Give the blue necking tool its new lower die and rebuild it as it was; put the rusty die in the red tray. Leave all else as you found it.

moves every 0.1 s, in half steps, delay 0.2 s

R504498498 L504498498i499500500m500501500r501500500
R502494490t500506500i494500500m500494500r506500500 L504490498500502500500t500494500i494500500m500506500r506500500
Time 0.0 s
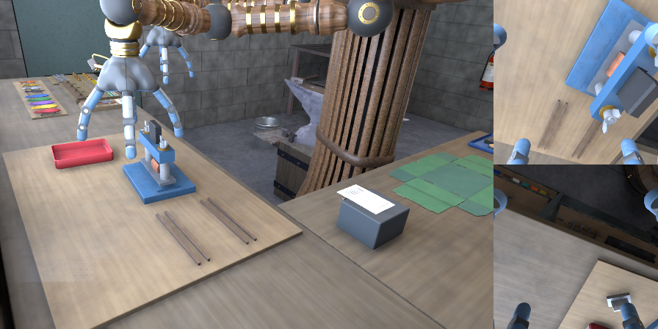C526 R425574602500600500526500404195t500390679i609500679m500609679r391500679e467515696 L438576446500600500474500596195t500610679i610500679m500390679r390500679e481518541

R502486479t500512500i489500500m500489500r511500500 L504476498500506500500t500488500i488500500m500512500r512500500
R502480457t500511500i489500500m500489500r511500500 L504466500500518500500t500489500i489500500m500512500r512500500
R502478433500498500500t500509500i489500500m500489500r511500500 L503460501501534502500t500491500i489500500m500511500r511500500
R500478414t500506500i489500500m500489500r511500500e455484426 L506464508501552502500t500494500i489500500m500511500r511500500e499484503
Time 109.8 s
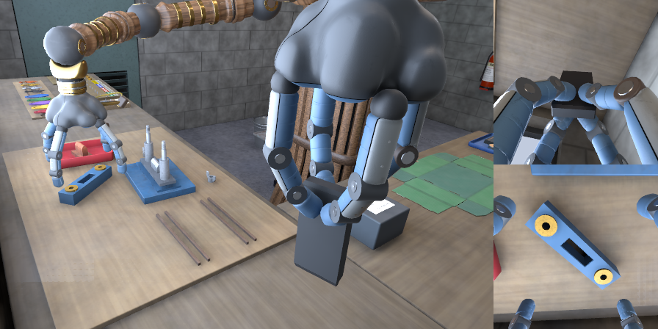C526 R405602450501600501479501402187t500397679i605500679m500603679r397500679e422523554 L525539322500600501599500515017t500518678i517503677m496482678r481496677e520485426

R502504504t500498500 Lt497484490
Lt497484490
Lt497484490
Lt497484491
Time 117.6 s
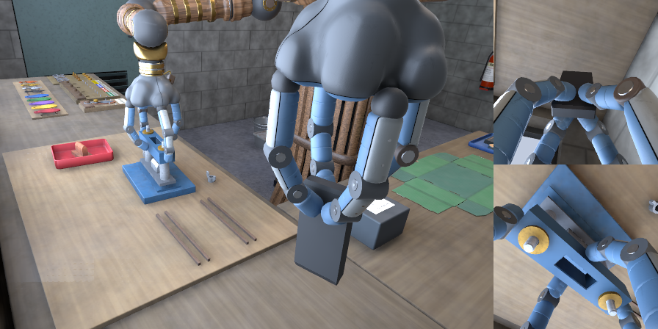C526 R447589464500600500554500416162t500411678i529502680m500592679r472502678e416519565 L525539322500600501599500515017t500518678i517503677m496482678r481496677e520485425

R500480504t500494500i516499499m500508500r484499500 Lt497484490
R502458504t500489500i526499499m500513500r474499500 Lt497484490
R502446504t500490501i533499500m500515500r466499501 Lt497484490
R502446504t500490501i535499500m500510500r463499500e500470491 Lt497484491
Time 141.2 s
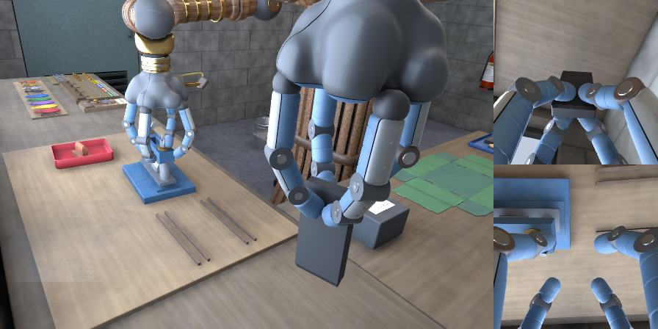C526 R455581435500600501479501402069t500454680i543500678m500543679r458500679e431514538 L525539322500600501599500515017t500518678i517503677m496482678r481496677e520485426

R475500556 Lt497484490
R504500557 Lt497484491
R532498547t500497501 Lt497484491
R550498523t500496502 Lt497484491
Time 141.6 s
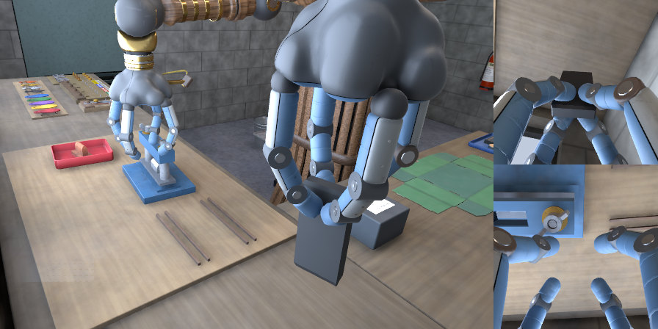C526 R447581443500600500479500402062t500461677i543500678m500543679r458500679e425515547 L525539322500600501599500515016t500518678i517503677m496482678r481496677e520485426

R556500497t500496502e518500472 Lt497484490
R544500471e529492454 Lt497484490
R522498452t500498500 Lt497484490
R493498451 Lt497484491
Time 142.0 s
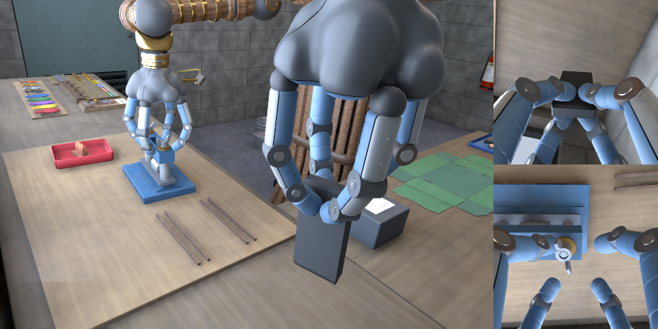C526 R456581446500600500479500402066t500457679i543500678m500543679r458500679e425516546 L525539322500600501599500515017t500518678i517503677m496482678r481496677e520485426

R467498462t500503499 Lt497484491
R450498488t500505499 Lt497484491
R445498514t500506499 Lt497484490
R458498539e477500531 Lt497484490
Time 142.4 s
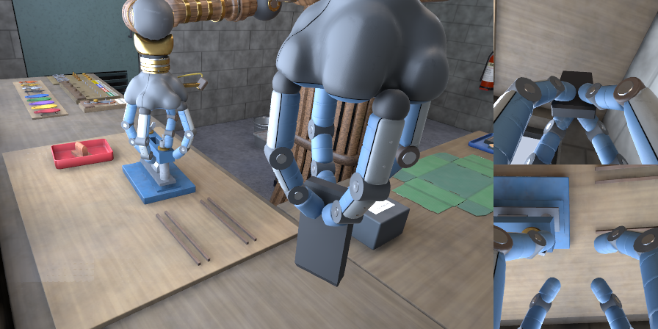C526 R454581435500600501479501402069t500454680i543500678m500543679r458500679e431515538 L525539322500600501599500515017t500518678i517503677m496482678r481496677e520485426

R482498557t500501500 Lt497484490
R511498557 Lt497484491
R536500545t500497501 Lt497484491
R552500518 Lt497484491
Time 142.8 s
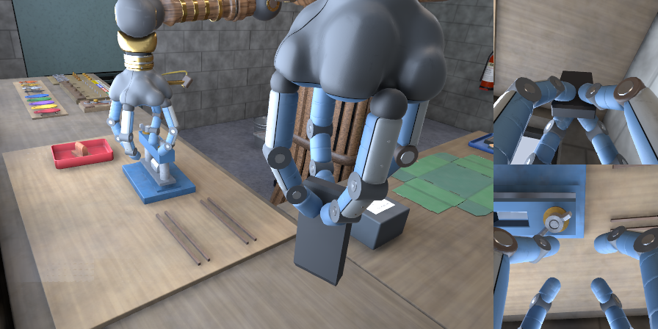C526 R447581441500600500479500402062t500461678i543500678m500543679r458500679e426515545 L525539322500600501599500515016t500518678i517503677m496482678r481496677e520485426

R555500490t500496501 Lt497484490
R540500466e531494453 Lt497484490
R517498450t500499500 Lt497484490
R487498453 Lt497484491
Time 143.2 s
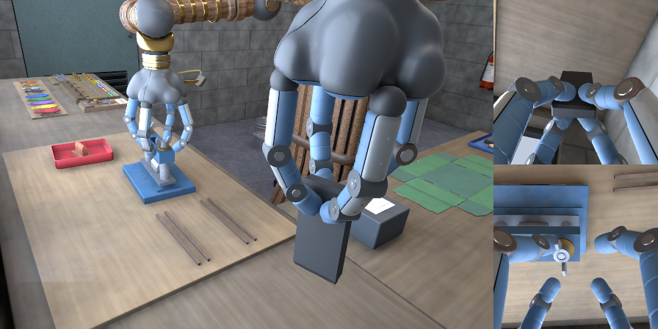C526 R457582444500600500479500402067t500456679i543500678m500543679r458500679e427516543 L525539322500600501599500515017t500518678i517503677m496482678r481496677e520485425

R463498467t500503499 Lt497484491
R448498493t500504498 Lt497484491
R448498522t500505498 Lt497484490
R464498545t500503499e474500534 Lt497484490
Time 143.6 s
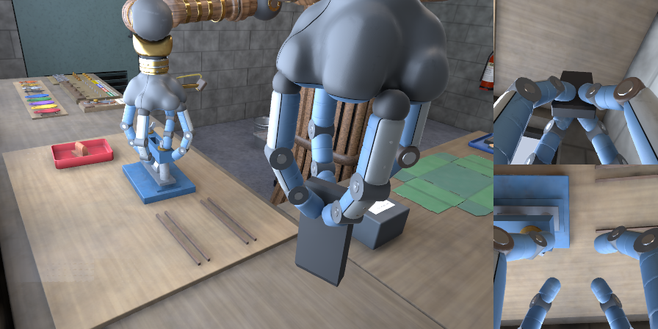C526 R453582435500600501479501402069t500455680i543500678m500543679r458500679e431515538 L525539322500600501599500515017t500518678i517503677m496482678r481496677e520485426

R487498559 Lt497484490
R516498554t500498501 Lt497484491
R543500540 Lt497484491
R553500511t500496502 Lt497484491
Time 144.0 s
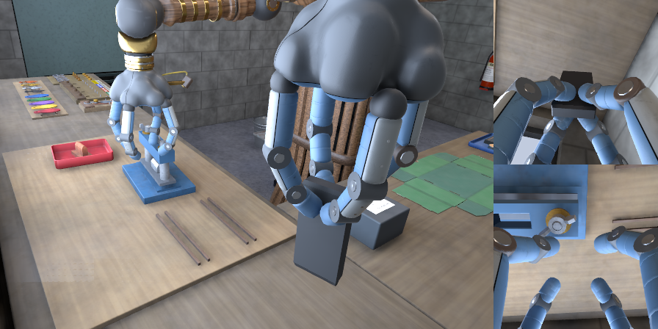C526 R447582444500600500479500402062t500461677i543500678m500543679r458500679e425516547 L525539322500600501599500515016t500518678i517503677m496482678r481496677e520485426

R552500483 Lt497484490
R537498465t500496501e531494453 Lt497484490
R514498458 Lt497484490
R491498462t500502499 Lt497484491
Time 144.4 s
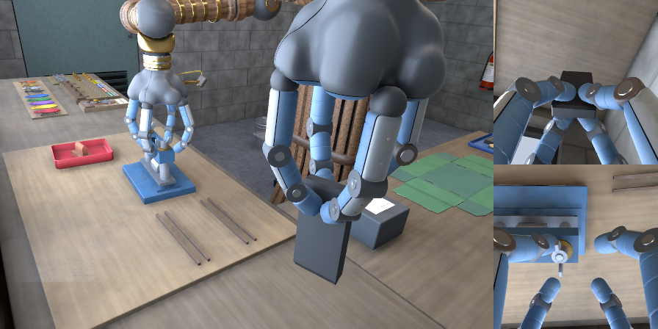C526 R458582444500600500479500402068t500455680i543500678m500543679r458500679e428516543 L525539322500600501599500515017t500518678i517503677m496482678r481496677e520485425

R479498472 Lt497484491
R473496484t500506499 Lt497484491
R469498494t500508498 Lt497484490
R468498502t500509498 Lt497484490
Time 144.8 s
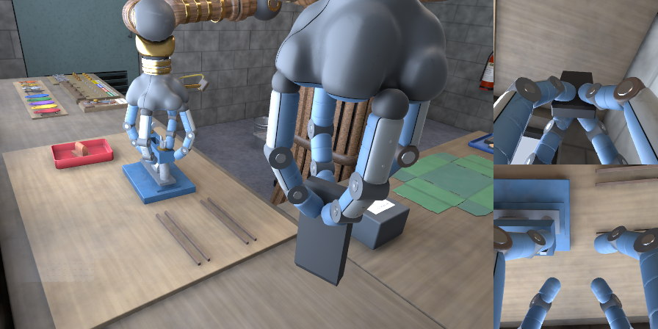C526 R456582436501600501479501402072t500451680i543500678m500543679r458500679e431515538 L525539322500600501599500515017t500518678i517503677m496482678r481496677e520485426

R468498508t500510497 Lt497484490
R474498510t500509498 Lt497484491
R476498511t500509498 Lt497484491
R479498512 Lt497484491
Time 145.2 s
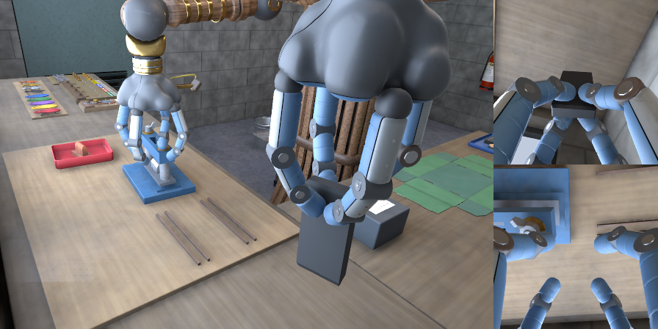C526 R453582436501600500478500403067t500456679i543500678m500543679r458500679e431515539 L526539322500600501599500515016t500518678i517503677m496482678r481496677e520485426

Lt497484490
Rt500497501 Lt497484490
R493500508t500494502 Lt497484490
Rt500491502 Lt497484491
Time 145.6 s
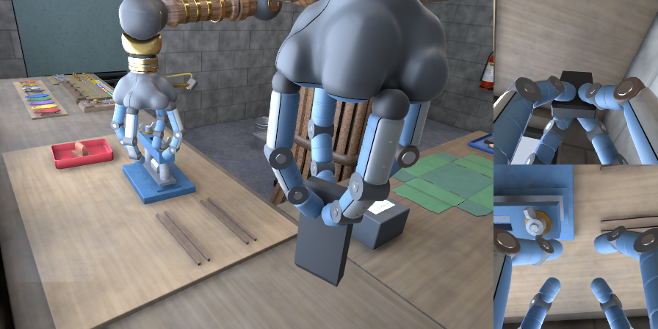C526 R450582436500600500478500403056t500467676i543500678m500543679r458500679e430515539 L525539322500600501599500515017t500518678i517503677m496482678r481496677e520485426

R494500511t500489503 Lt497484491
R489500518501496502500t500487503 Lt497484491
R486500522t500486504e494494507 Lt497484490
R488502523t500483505e493498510 Lt497484490
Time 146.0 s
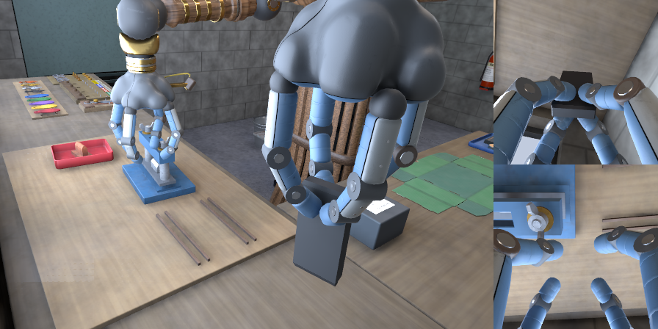C526 R449581436500600500478500402056t500467676i543500678m500543679r458500679e430515540 L525539322500600501599500515017t500518678i517503677m496482678r481496677e520485426

R495502522t500483505 Lt497484490
R501502517t500485504 Lt497484491
R500498509498500501500t500501500 Lt497484491
Rt500507498 Lt497484491
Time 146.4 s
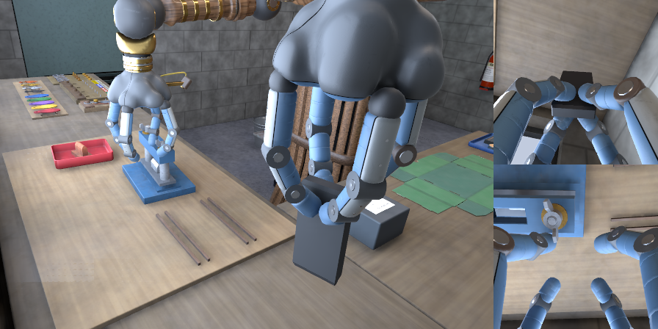C526 R447582440500600501480501402073t500450680i543500678m500543679r458500679e428515543 L524539322500600501599500515016t500518678i517503677m496482678r481496677e519484426

Rt500508498 Lt497484490
Rt500505499 Lt497484490
Lt497484490
Lt497484491
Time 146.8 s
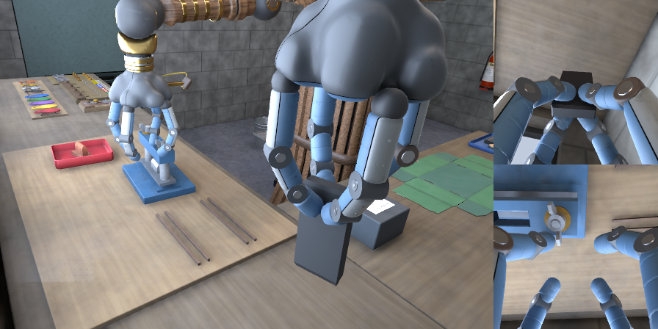C526 R447582440499600500480500402067t500456679i543500678m500543679r458500679e428515543 L525539322500600501599500515017t500518678i517503677m496482678r481496677e520485426

Lt497484491
R500496504 Lt497484491
R500496504 Lt497484490
Lt497484490
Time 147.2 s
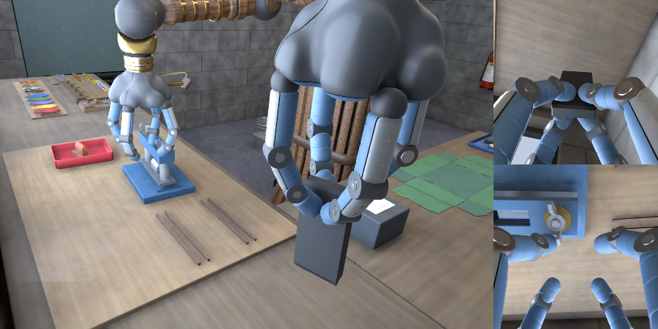C526 R447582440499600500480500402066t500457679i543500678m500543679r458500679e427515543 L525539322500600501599500515017t500518678i517503677m496482678r481496677e520484426

Lt497484491
Lt497484491
R501498506 Lt497484491
R503498507499502498500 Lt497484490
R505496511 Lt497484490
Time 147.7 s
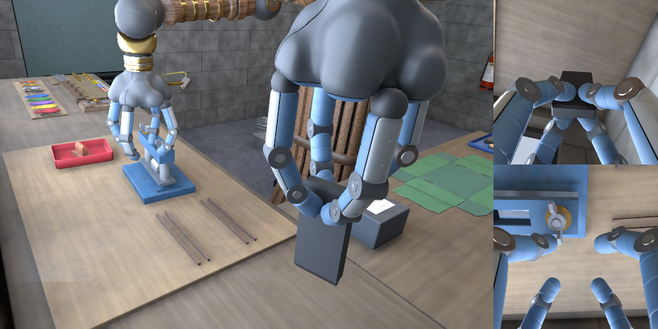C526 R447582440499600500480500402066t500457679i543500678m500543679r458500679e427515543 L525539322500600501599500515017t500518678i517503677m496482678r481496677e520484426

R505496520 Lt497484490
R505498524 Lt497484491
R506498522 Lt497484491
R510498517 Lt497484491
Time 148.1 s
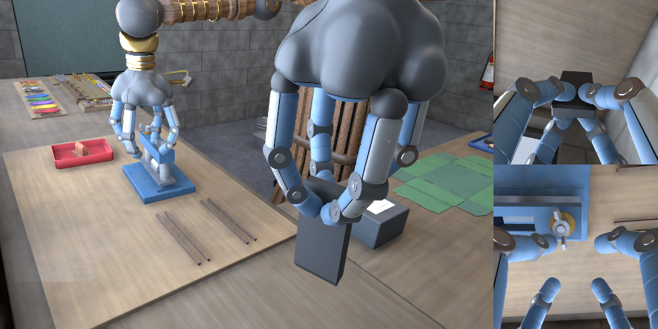C526 R448581443500600500479500402066t500457679i543500678m500543679r458500679e426515546 L525539322500600501599500515016t500518678i517503677m496482678r481496677e520484426

R508498514 Lt497484490
R507498510 Lt497484490
Lt497484490
Lt497484491
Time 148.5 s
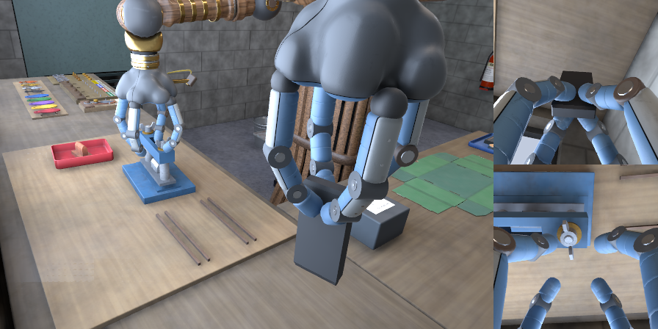C526 R449581445500600500479500402066t500457679i543500678m500543679r458500679e425516548 L525539322500600501599500515016t500518678i517503677m496482678r481496677e520484426

R502498504 Lt497484491
Lt497484491
Lt497484490
Lt497484490
Lt497484490
R501500502 Lt497484491
Lt497484491
R502498504 Lt497484491
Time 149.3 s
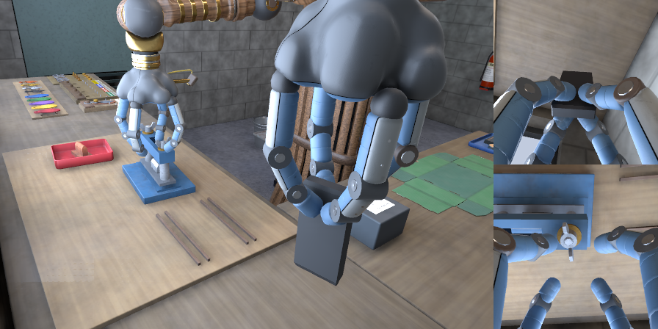C526 R450581445500600500479500402066t500457679i543500678m500543679r458500679e425516547 L525539322500600501599500515016t500518678i517503677m496482678r481496677e520484426

Lt497484490
Lt497484490
R503498507498500501500 Lt497484491
R507496510 Lt497484491
R513496509 Lt497484491
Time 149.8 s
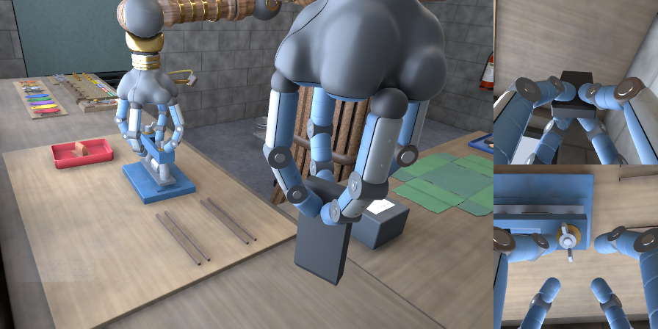C526 R450582446500600500479500402066t500457679i543500678m500543679r458500679e425516548 L525539322500600501599500515016t500518678i517503677m496482678r481496677e520484426

R519498509 Lt497484490
R522498505 Lt497484490
R521498502 Lt497484490
R515498500e508496488 Lt497484491
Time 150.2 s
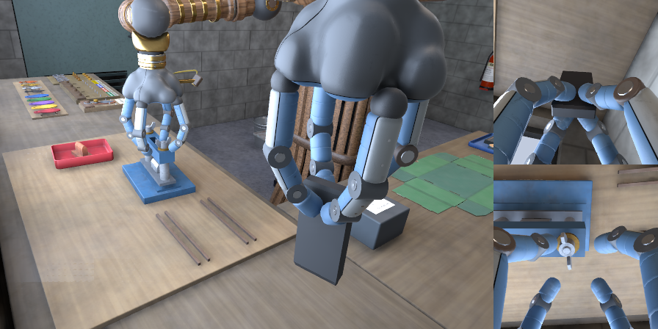C526 R453581447500600500479499402066t500457679i543500678m500543679r458500679e425517548 L525539322500600501599500515016t500518678i517503677m496482678r481496677e520484426

R509498500 Lt497484491
R507496501 Lt497484491
Lt497484490
Lt497484490
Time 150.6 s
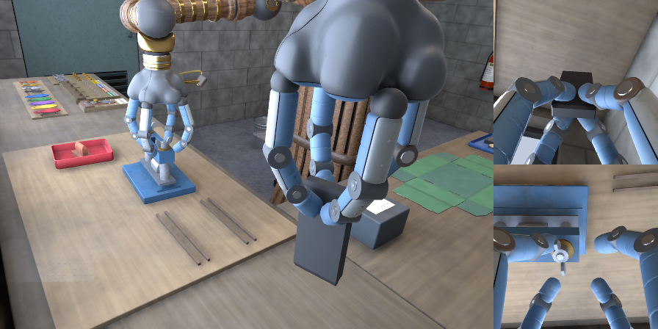C526 R455582446500600500479500402067t500457679i543500678m500543679r458500679e425516547 L525539322500600501599500515017t500518678i517503677m496482678r481496677e520484426

Lt497484490
Rt500501499 Lt497484491
R510498498499502498500t500502499 Lt497484491
R516498492 Lt497484491
R523496487 Lt497484490
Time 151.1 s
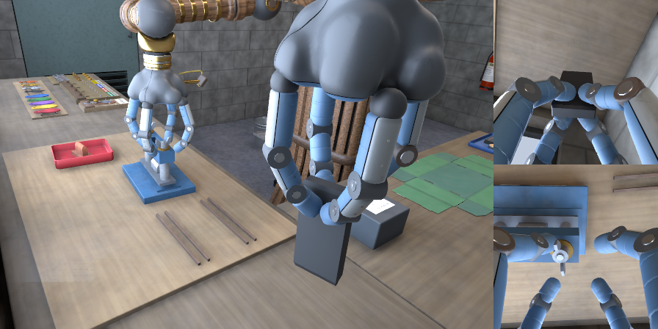C526 R455582446500600500479500402068t500455679i543500678m500543679r458500679e425516546 L525539322500600501599500515017t500518678i517503677m496482678r481496677e520484426

R525498482t500504499 Lt497484490
R521498479 Lt497484491
R517498479t500508498 Lt497484491
R513498481497504499500t500511497 Lt497484491
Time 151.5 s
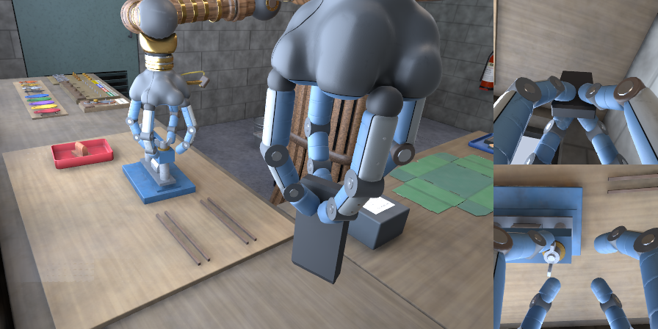C526 R457581443500600501480500402072t500451680i543500678m500543679r458500679e428516543 L525539322500600501599500515016t500518678i517503677m496482678r481496677e520485426

R510498484t500514496 Lt497484490
R508498488t500517496 Lt497484490
Rt500519495 Lt497484490
Rt500521494 Lt497484491
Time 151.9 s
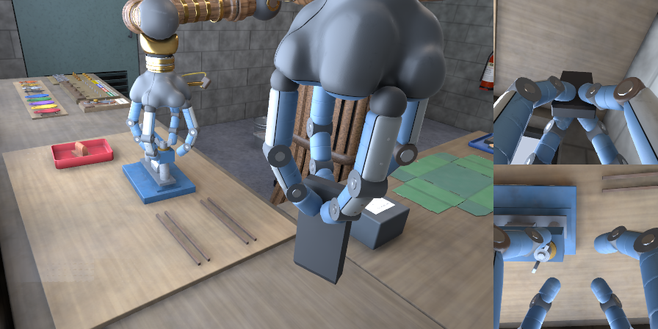C526 R458581441500600501480501402076t500447681i543500678m500543679r458500679e429516541 L525539322500600501599500515016t500518678i517503677m496482678r481496677e520485425

Rt500523494 Lt497484491
Rt500524493 Lt497484491
Rt500526492 Lt497484490
Rt500526491 Lt497484490
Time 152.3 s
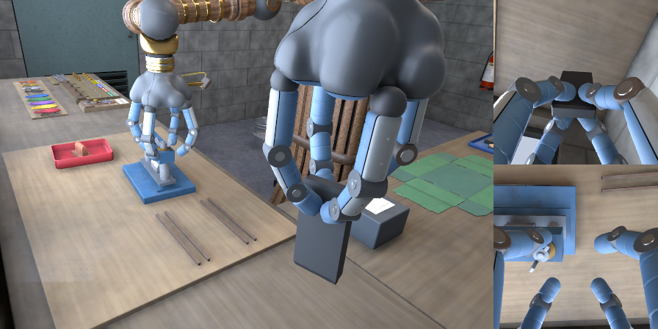C526 R458581441500600501479501402074t500449681i543500678m500543679r458500679e429516541 L525539322500600501599500515017t500518678i517503677m496482678r481496677e520485425

Rt500527491 Lt497484490
Rt500527490 Lt497484491
Rt500527490 Lt497484491
Rt500527489 Lt497484491
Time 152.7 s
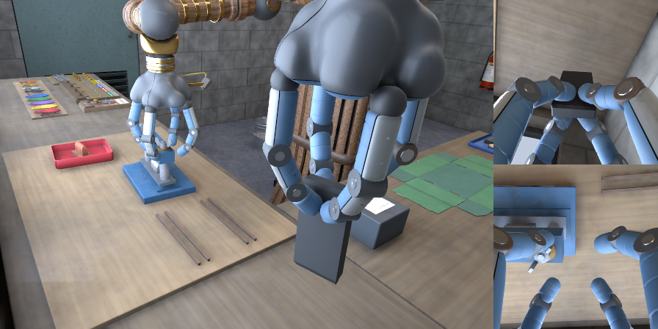C526 R458582441500600501479501402071t500452680i543500678m500543679r458500679e429516541 L525539322500600501599500515016t500518678i517503677m496482678r481496677e520485425

Rt500528489 Lt497484490
Rt500528489 Lt497484490
Rt500528489 Lt497484490
R506496493t500528488 Lt497484491
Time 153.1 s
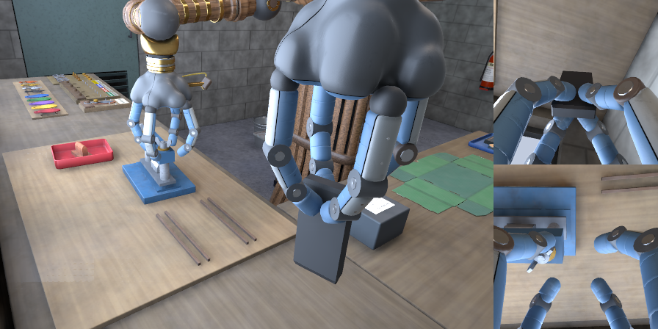C526 R458582441500600501479501402069t500454680i543500678m500543679r458500679e429516541 L525539322500600501599500515016t500518678i517503677m496482678r481496677e520485425

R505496502495504498500t500529488 Lt497484491
R499496512 Lt497484491
R486494517e485496520 Lt497484490
R481486515t500521490e488494517 L499492512t497484490
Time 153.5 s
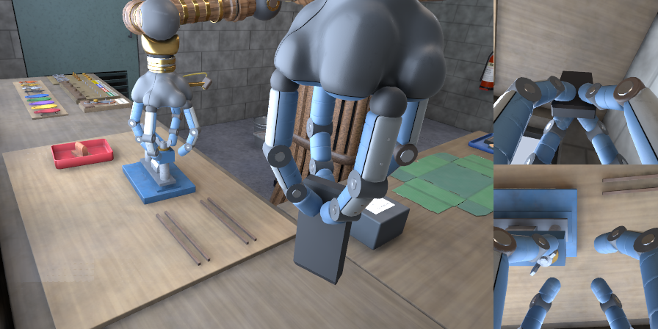C526 R458582444501600500478500402061t500462678i543500678m500543679r458500679e427517544 L525539322500600501599500515017t500518678i517503677m496482678r481496677e520485425

R482468508498502501500t500517491e493484508 L490490527500502500500t497484491
R483460510498500501500t500513493e494480505 L475488547t497484491
R475462527498494501500t500510494 L461492568500504500500t497484491
R466474555500488500500t500490504 L454494587500506500500t497484490e432506568
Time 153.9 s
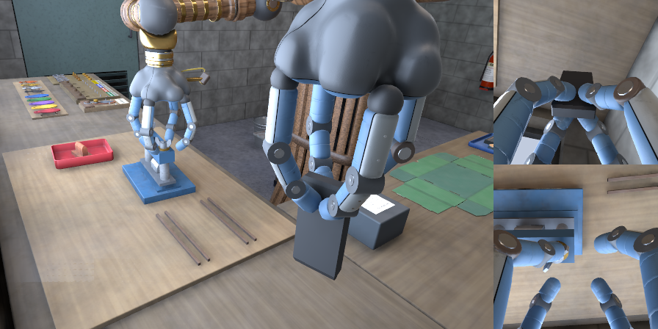C526 R456578446500600498478499403046t500477671i543500678m500543679r458500679e424514547 L523539327500600501599500514017t500518678i517503677m496482678r481496677e515485430

R455484580500484500500t500481508 L450496598500506500500t497484490e432504577
R448488592500480500500t500482508 L449498600500506500500t497484491e438506577
R445490596500480500500t500489504 L450500598502506499500t497484491e446510575
R444492594502480499500 L451502595502506499500t497484491e452510577
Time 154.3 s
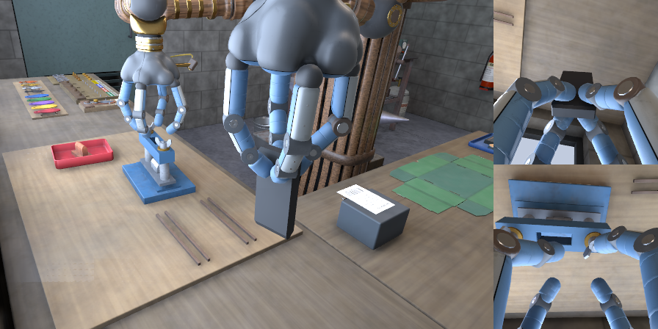C526 R446574461500600498489498401061t500462677i543500678m500543679r458500679e416513563 L512540346499600500600501510016t500518678i517503677m496482678r481496677e499485449

R446496593502480499500 L450504593502506499500t497484490e456508582
R446496593502480499500 L449504594502506499500t497484490e461508582
R444494594502480499500 L449502596502506499500t497484491e464510585
R442494595500480500500 L449504596503506501500t497484491e469510582
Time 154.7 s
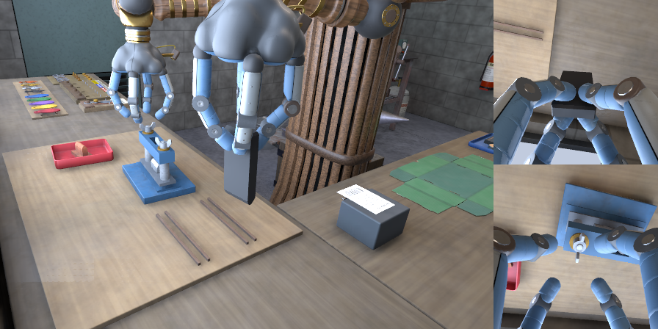C526 R434573482501600498505498400065t500458679i543500678m500543679r458500679e410513584 L501541367499600500600501505016t500518678i517503677m496482678r481496677e488487469

R444496594501480502500 L451504595503506501500t497484491e475510580
R445498591503480501500 L450504593502506499500t497484490e478510587
R445498591503480501500 L450504593502506499500t497484490e483508587
R445498591500480500500 L452504592503506501500t497484490e487508583
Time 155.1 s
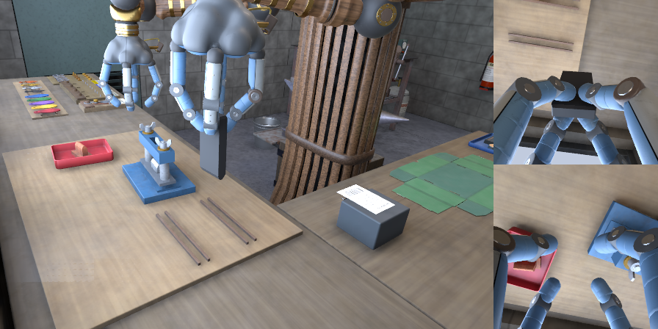C526 R421572502501600498521498402065t500458679i543500678m500543679r458500679e408514607 L489544388498600501600502501017t500518678i517503677m496482678r481496677e482489490

R446498593500480500500 L452506592503506501500t497484491e491512581
R447500590503480501500 L451506591500506500500t497484491e495512579
R449502585503480501500 L453506590500506500500t497484491e499510584
R457502570501484502500 L453506590503506501500t497484491e502512576
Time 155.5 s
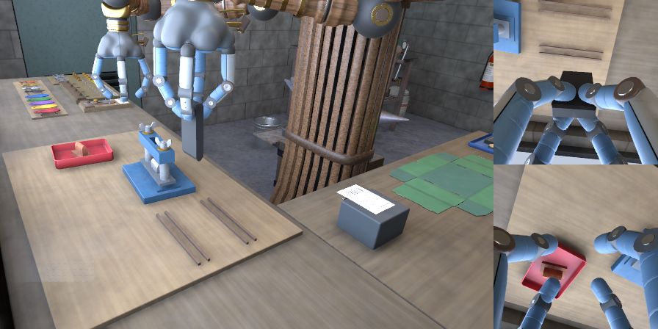C526 R408573523501600498536498407065t500458679i543500678m500543679r458500679e410514628 L478546409498600501600502496016t500518678i517503677m496482678r481496677e480491511

R473504547501490502500 L453508590503506501500t497484490e506510574
R488504526501494502500 L453508590503506501500t497484490e509510577
R495502513 L451508591501506502500t497484490e513508576
L451508591501506502500t497484491e515508572
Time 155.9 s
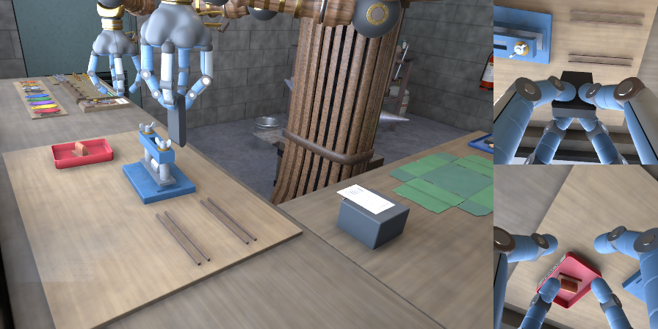C526 R401574535501600498545498411065t500458679i543500678m500543679r458500679e413515639 L467548429498600502600502492016t500518678i517503677m496482678r481496677e482493530

R503498501 L454508592503506501500t497484491e517514571
L454508592503508501500t497484491e518510564
L453508590501508502500t497484490e520510563
L458512581501506502500t497484490e520510553
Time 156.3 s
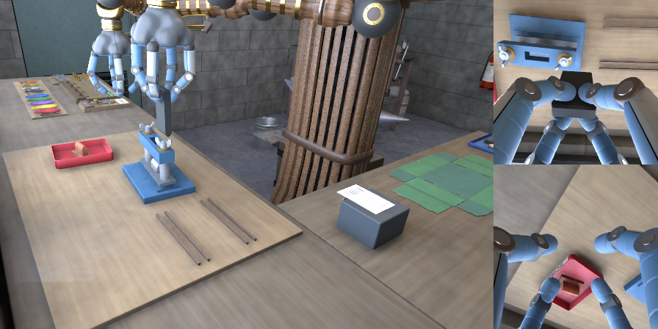C526 R400574536500600498545498411065t500458679i543500678m500543679r458500679e413514640 L456552450497600503599503487016t500518678i517503677m496482678r481496677e486496547

L468514565t497484491e517512541
L480520542t497484491e509514520
L492520517501502502500t497484491e501512506
L503522501t497484490e498514496
